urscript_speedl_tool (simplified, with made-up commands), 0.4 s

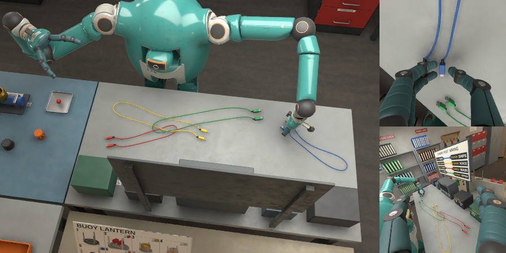R -447 1027 778, 81 14 -56, -58 22 -78, 126, tips 0 -75 146, 12 74 147, -12 74 147. L 426 1435 696, -3 99 12, -64 7 -77, 20, tips 0 19 145, 12 -18 146, -12 -18 146. Base. Camera 1469, -1 90 44, 100 1 0

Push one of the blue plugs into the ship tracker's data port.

right: speedl(in_tool([0.000, 0.000, 0.000, 0.00, 0.00, 0.00]), a=5)
right: rq_move(0)
right: set_thumb([0.000, 0.000, 0.000])
right: set_index([0.000, 0.000, 0.000])
right: set_middle([0.000, 0.000, 0.000])
left: speedl(in_tool([0.003, -0.001, 0.022, 0.00, 0.00, 0.00]), a=5)
left: rq_move(213)
left: set_thumb([0.000, 0.000, 0.000])
left: set_index([0.000, 0.000, 0.000])
left: set_middle([0.000, 0.000, 0.000])
set_base([0.000, 0.000, 0.000])
